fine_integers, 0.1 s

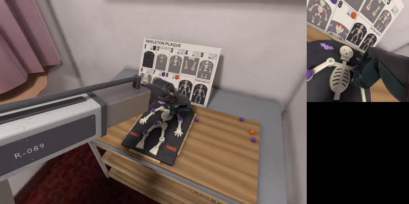R 751 36 811, -1 -1 -100, 100 1 -1, 9, tips 17 29 104, 17 70 107, 6 36 86, -9 31 79, -18 32 70. Base. Camera 297 -323 1382, 49 57 -66, 72 -69 -6
75107,3599,81114,-22109,-22309,152,892,1719,2925,10363,1688,7009,10743,646,3624,8647,-904,3125,7870,-1819,3236,7036,0,0,0

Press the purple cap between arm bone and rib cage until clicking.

75170,3644,80416,-22121,-22313,135,729,1720,2981,10368,1765,6637,10550,641,3619,8612,-864,3107,7776,-1772,3249,7033,-6,7,0
